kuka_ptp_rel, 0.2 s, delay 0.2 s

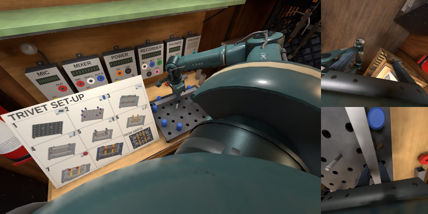R joints 79 84 -103 101 -105 75 -48, 353 -508 64, -7 -19 -98, 93 -36 0, 25. L joints -3 99 5 142 -83 84 -41, 272 309 213, 1 -1 -100, 100 -7 1, 110. Torso joints 466. Base. Head -49 48. Camera 81 -59 552, 44 -50 -74, -75 -66 0

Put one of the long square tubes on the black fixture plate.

R: PTP_REL {A1 -0.15, A2 -0.09, A3 -0.05, A4 -0.23, A5 0.12, A6 -0.26, A7 -0.11}
R: GRIP(37.6)
L: PTP_REL {A1 -2.66, A2 1.52, A3 2.81, A4 -2.08, A5 3.33, A6 -2.45, A7 3.64}
L: GRIP(70.0)
